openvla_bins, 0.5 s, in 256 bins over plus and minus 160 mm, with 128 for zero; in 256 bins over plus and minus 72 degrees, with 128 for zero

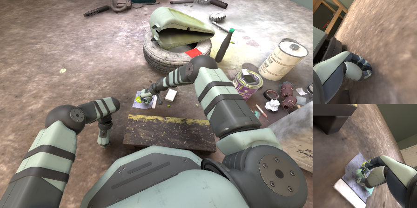R -61 -20 852, 1 48 88, -99 -13 9, 18, tips 12 22 105, 20 52 105, 5 53 105, -8 36 47. L -265 205 726, 1 54 84, 16 -83 53, 3, tips 13 -31 104, 20 -52 106, 5 -43 104, -9 -37 47. Camera 736, 0 -54 -84

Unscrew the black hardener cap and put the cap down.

128 128 128 128 128 128 8 129 128 128 128 128 128 128 128 128 128 128 128 128 129 129 128 128 128 0 128 129 129 128 127 129 128 128 128 128 128 128
